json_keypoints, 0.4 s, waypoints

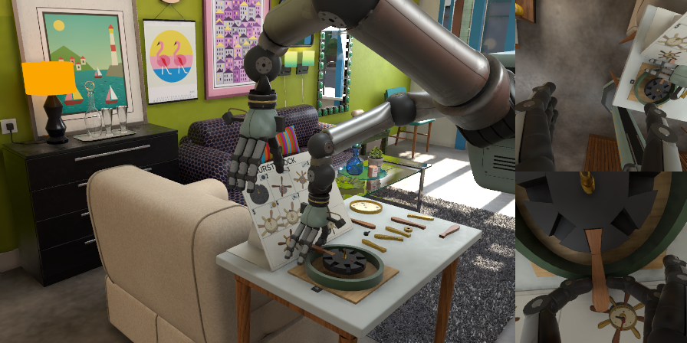R 530 57 37, 5 1 -100, 7 100 2, 16, tips 0 -20 128, 23 91 138, 0 13 131, -23 90 138. L 478 365 350, 0 0 -100, 9 -100 0, 126, tips 0 76 145, 23 -74 147, 0 -74 147, -23 -74 147. Base. Camera -109 1091 640, 61 -74 -29, -77 -64 1
{"right": {"points": [523.5, 55.4, 156.5, 528.3, 39.1, 36.3, 531.0, 74.8, 36.9], "thumb": [0.0, -20.1, 128.4], "index": [23.0, 91.3, 137.7], "middle": [0.0, 13.4, 130.9], "ring": [-23.0, 90.3, 138.1]}, "left": {"points": [478.7, 364.9, 470.4, 485.3, 292.6, 350.2, 471.6, 438.0, 350.7], "thumb": [0.0, 75.7, 144.9], "index": [23.0, -74.0, 146.6], "middle": [0.0, -74.0, 146.6], "ring": [-23.0, -74.0, 146.6]}, "base": [0.0, 0.0, 0.000]}

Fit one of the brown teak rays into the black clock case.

{"right": {"points": [523.9, 55.8, 157.5, 528.6, 38.6, 37.4, 531.4, 76.1, 38.0], "thumb": [0.0, -21.1, 128.4], "index": [23.0, 91.6, 137.0], "middle": [0.0, 14.4, 130.9], "ring": [-23.0, 90.4, 138.0]}, "left": {"points": [478.6, 364.9, 470.5, 485.2, 292.6, 350.3, 471.5, 438.1, 350.8]}, "base": [-0.1, -0.1, 0.000]}
